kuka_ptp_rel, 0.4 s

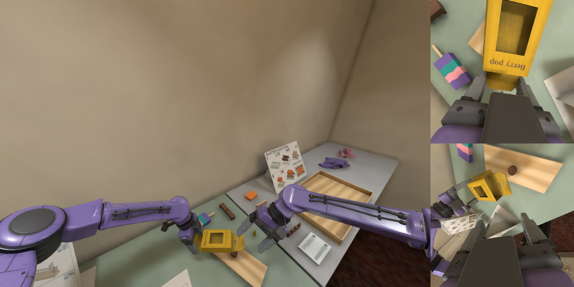R joints 122 49 53 107 -23 -63 63, 472 -107 1088, -8 57 -82, -24 -81 -54, 80. L joints 105 32 56 93 -52 -59 -32, 538 95 964, 5 -28 -96, -99 8 -7, 65. Torso joints 834. Base. Camera 143 3 1586, 92 3 -39, 4 -100 0

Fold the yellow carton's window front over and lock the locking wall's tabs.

R: PTP_REL {A1 -2.39, A2 -4.91, A3 -0.11, A4 6.62, A5 -17.52, A6 3.42, A7 -9.34}
L: PTP_REL {A1 0.50, A2 -0.43, A3 -2.44, A4 1.93, A5 -3.15, A6 -2.02, A7 -1.40}
L: GRIP(60.3)
